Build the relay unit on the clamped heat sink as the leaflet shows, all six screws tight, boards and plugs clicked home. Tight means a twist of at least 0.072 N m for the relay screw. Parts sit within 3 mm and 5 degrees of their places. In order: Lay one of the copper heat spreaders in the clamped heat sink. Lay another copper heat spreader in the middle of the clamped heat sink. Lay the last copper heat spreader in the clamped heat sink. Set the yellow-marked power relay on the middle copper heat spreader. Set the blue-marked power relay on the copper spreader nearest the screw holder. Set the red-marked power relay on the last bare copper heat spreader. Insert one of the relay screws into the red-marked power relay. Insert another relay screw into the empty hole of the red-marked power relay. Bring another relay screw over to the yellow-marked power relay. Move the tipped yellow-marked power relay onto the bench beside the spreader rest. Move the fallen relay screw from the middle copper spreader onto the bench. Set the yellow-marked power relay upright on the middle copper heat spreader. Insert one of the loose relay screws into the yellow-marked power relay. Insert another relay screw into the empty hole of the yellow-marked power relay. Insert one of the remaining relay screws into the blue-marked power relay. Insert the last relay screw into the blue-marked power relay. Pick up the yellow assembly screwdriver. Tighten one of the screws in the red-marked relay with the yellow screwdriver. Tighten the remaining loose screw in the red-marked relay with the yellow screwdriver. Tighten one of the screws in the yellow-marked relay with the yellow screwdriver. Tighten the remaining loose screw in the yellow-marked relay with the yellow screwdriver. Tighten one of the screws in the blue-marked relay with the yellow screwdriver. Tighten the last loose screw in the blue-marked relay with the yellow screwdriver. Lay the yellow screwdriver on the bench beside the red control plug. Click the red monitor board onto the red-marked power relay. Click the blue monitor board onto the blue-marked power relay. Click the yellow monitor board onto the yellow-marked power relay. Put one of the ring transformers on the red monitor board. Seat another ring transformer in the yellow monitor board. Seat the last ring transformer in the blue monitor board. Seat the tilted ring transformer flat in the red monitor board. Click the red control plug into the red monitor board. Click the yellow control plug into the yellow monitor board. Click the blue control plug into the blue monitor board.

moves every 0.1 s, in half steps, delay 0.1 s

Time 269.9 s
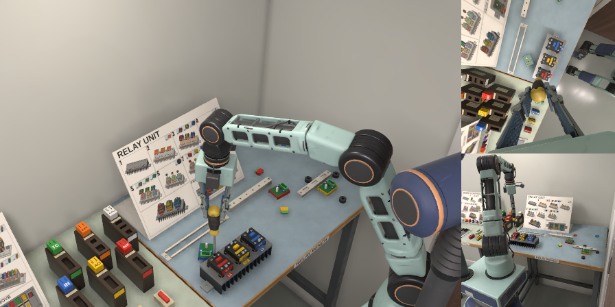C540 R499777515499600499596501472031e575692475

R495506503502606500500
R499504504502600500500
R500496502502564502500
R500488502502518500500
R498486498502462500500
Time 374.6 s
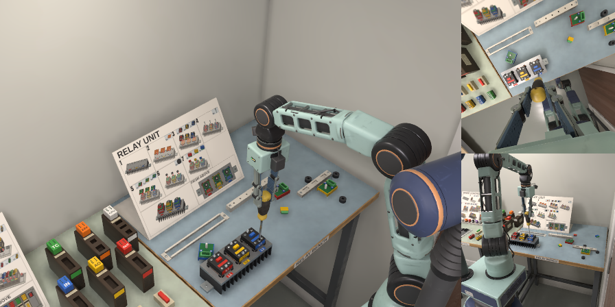C540 R532778530500600497586501551031e592686473

R500504500500524500500
hold
hold
R498504500500546500500
R496504501500590500500
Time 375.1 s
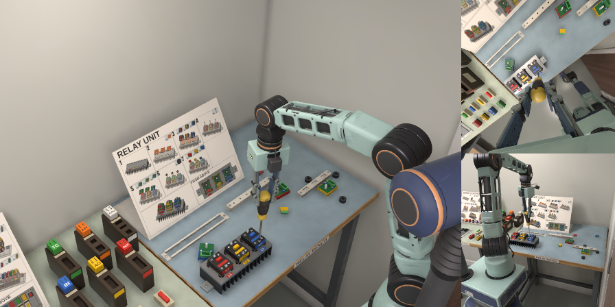C540 R532778530500600497595501532031e592686472

R496504501500608500500e492502488
R495504503500602500500
R498504502500564500500
R500504500500526500500
hold
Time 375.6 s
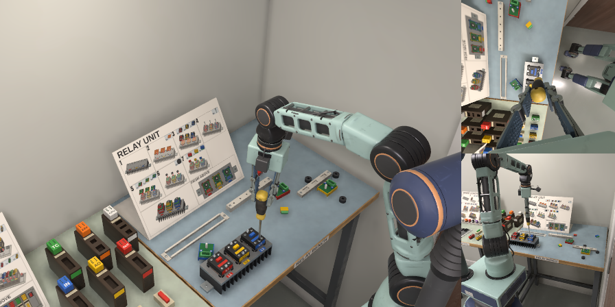C540 R531778530498600498592501460031e591686470

hold
R500504500500496500500
R500502500500492500500
R500490500500494500500
R498476502500496500500
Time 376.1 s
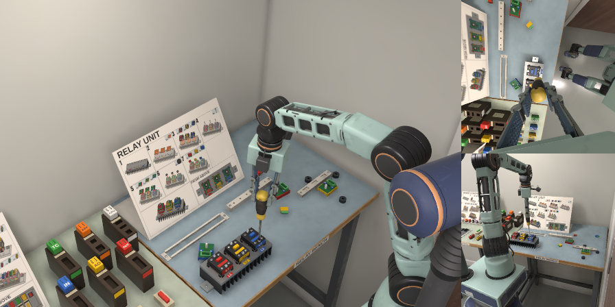C540 R531778530498600498593501463031e591686470

R490478510500486500500
R482492521500476500500
R475500526500472500500
R474500528500470500500
R477500526500470500500
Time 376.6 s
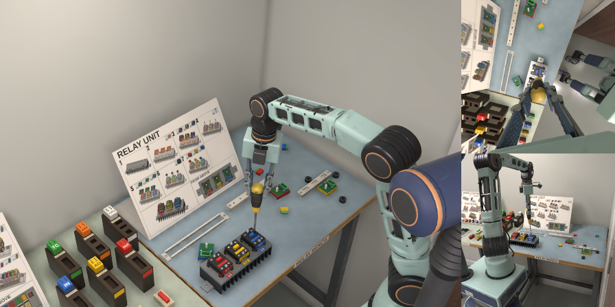C540 R527774535498600497598501480031e587687472

R479500522500468500500
R489500512500446500500
R499500504500418500500
R504500499502404502500
R504500499500402502500
